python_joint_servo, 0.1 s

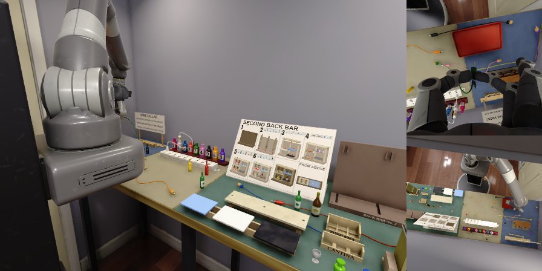R joints -58 33 -5 91 -5 66 -55, 379 510 1093, -9 10 -99, 11 99 9, 5, tips 0 -16 159, 30 98 175, 0 11 161, -30 108 170. Torso joints 860. Base. Camera -106 -501 1275, 73 64 -25, 66 -75 1
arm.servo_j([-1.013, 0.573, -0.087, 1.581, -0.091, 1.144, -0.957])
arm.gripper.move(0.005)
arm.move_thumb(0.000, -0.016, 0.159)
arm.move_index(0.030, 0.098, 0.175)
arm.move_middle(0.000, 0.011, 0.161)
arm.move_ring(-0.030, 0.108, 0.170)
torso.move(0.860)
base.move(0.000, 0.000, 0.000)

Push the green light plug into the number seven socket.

arm.servo_j([-0.959, 0.540, -0.085, 1.664, -0.139, 1.059, -1.082])
arm.gripper.move(0.000)
arm.move_thumb(0.000, -0.003, 0.150)
arm.move_middle(0.000, -0.009, 0.147)
